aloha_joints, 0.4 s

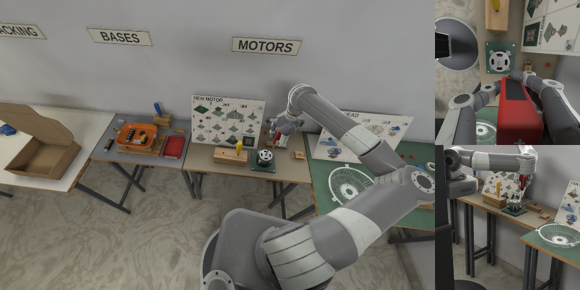R joints 56 91 97 110 130 -116 -94, 577 5 214, 3 3 -100, 99 12 4, 35, tips 0 -23 174, 30 15 176, 0 36 179, -30 18 176. Torso joints 858. Base. Camera 9 174 915, 54 14 -83, 26 -97 0
[0.973, 1.582, 1.690, 1.928, 2.262, -2.021, -1.636, 0.23, 0.000, -0.023, 0.174, 0.030, 0.015, 0.176, 0.000, 0.036, 0.179, -0.030, 0.018, 0.176, 0.858, 0.000, 0.000, 0.000]

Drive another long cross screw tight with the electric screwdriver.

[0.976, 1.588, 1.687, 1.936, 2.248, -2.015, -1.635, 0.13, 0.000, -0.002, 0.166, 0.030, 0.015, 0.176, 0.000, 0.002, 0.168, -0.030, 0.016, 0.176, 0.857, 0.000, 0.000, 0.000]
